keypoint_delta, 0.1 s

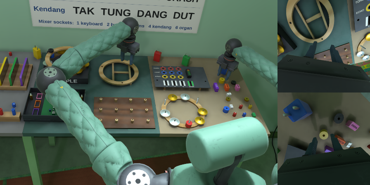R 608 1126 1438, 0 100 0, 74 0 -68, 44. L 36 1011 1359, 1 100 0, 85 -1 -52, 44. Base. Camera 1166, 7 67 74, 100 -10 0

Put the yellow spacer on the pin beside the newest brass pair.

R500500500500499499500499499 L492499508501500502499500500 B500500500
